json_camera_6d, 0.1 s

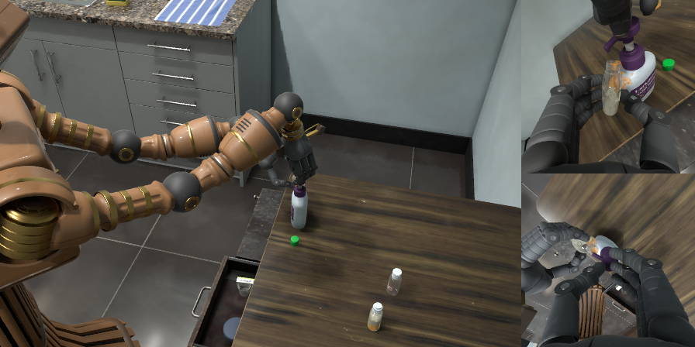R 110 2 1484, 17 73 66, 55 49 -67, 6, tips 0 -13 145, 23 11 147, 0 11 147, -23 11 147. L 110 17 1582, 75 66 -5, -66 74 -14, 19, tips 0 24 144, 23 -14 146, 0 -13 146, -23 -12 147. Camera 1931, -1 -74 -67
{"right": {"position": [0.110, 0.002, 1.484], "rotation": [0.817, -0.480, 0.321, 0.552, 0.490, -0.675], "gripper": 0.006, "thumb": [0.000, -0.013, 0.145], "index": [0.023, 0.011, 0.147], "middle": [0.000, 0.011, 0.147], "ring": [-0.023, 0.011, 0.147]}, "left": {"position": [0.110, 0.017, 1.582], "rotation": [0.054, -0.136, -0.989, -0.661, 0.738, -0.137], "gripper": 0.019, "thumb": [0.000, 0.024, 0.144], "index": [0.023, -0.014, 0.146], "middle": [0.000, -0.013, 0.146], "ring": [-0.023, -0.012, 0.147]}}

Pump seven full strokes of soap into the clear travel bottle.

{"right": {"position": [0.111, 0.012, 1.491], "rotation": [0.806, -0.490, 0.333, 0.569, 0.482, -0.666], "gripper": 0.006, "thumb": [0.000, -0.013, 0.145], "index": [0.023, 0.011, 0.147], "middle": [0.000, 0.012, 0.147], "ring": [-0.023, 0.010, 0.147]}, "left": {"position": [0.110, 0.018, 1.581], "rotation": [0.053, -0.136, -0.989, -0.662, 0.737, -0.137], "gripper": 0.005, "thumb": [0.000, -0.005, 0.131], "index": [0.023, 0.004, 0.138], "middle": [0.000, 0.005, 0.137], "ring": [-0.023, 0.003, 0.140]}}
